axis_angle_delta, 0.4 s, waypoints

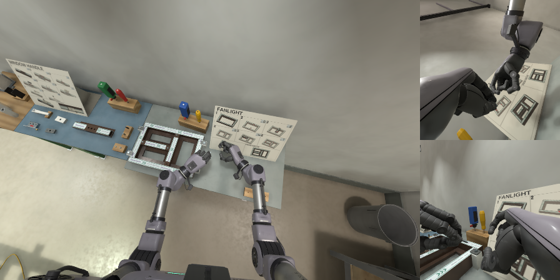R 473 -29 134, 26 79 -56, 88 5 48, 15, tips 15 25 109, 23 67 110, 5 43 74, -11 40 66, -27 38 60. L 436 32 151, 71 -42 -56, -24 60 -76, 0, tips 15 -41 124, 21 -52 125, 5 -50 125, -11 -40 61, -27 -38 56. Base. Camera 216 4 945, 36 3 -93, 8 -100 0

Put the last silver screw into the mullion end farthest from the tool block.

right position: -2.3 -8.4 5.2; rotation: -0.80 -0.36 -0.49 18.2; gripper: 3.1; thumb: 0.0 -1.1 0.1; index: 0.1 1.1 0.1; middle: 0.0 0.0 0.0; ring: 0.0 0.0 -0.1; little: 0.0 0.0 -0.1
left position: -1.5 7.7 -1.0; rotation: 0.55 0.64 -0.53 18.7; thumb: 0.1 -0.3 -0.1; index: 0.0 0.2 0.0; middle: 0.0 0.2 -0.1; ring: 0.0 0.0 0.1; little: 0.0 0.0 0.0
base: -0.1 0.1 0.0
